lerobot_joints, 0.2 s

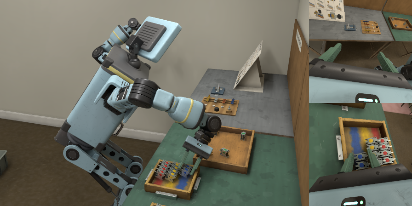R joints -2 127 11 98 -83 98 119, 396 -575 43, -48 -51 -72, -88 26 40, 41. L joints 123 132 -47 111 -36 83 -34, 253 513 302, 72 -41 -56, -50 -86 -1, 110. Torso joints 281. Base. Camera 307 -1694 791, -3 92 -38, 100 3 -1
{"right_j1.pos": -1.8, "right_j2.pos": 126.5, "right_j3.pos": 11.1, "right_j4.pos": 98.4, "right_j5.pos": -83.0, "right_j6.pos": 97.6, "right_j7.pos": 118.8, "right_grip.pos": 37, "left_j1.pos": 123.3, "left_j2.pos": 131.5, "left_j3.pos": -47.0, "left_j4.pos": 111.1, "left_j5.pos": -36.2, "left_j6.pos": 82.6, "left_j7.pos": -34.0, "left_grip.pos": 100, "t1.pos": 280.8, "forward.pos": 0.0, "left.pos": 0.0, "turn_left.pos": 0.0}

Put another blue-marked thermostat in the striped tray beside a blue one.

{"right_j1.pos": -1.8, "right_j2.pos": 126.6, "right_j3.pos": 11.2, "right_j4.pos": 98.2, "right_j5.pos": -82.9, "right_j6.pos": 97.6, "right_j7.pos": 118.7, "right_grip.pos": 46, "left_j1.pos": 123.3, "left_j2.pos": 131.5, "left_j3.pos": -47.0, "left_j4.pos": 111.1, "left_j5.pos": -36.2, "left_j6.pos": 82.6, "left_j7.pos": -34.0, "left_grip.pos": 100, "t1.pos": 280.8, "forward.pos": -0.1, "left.pos": 0.0, "turn_left.pos": 0.0}
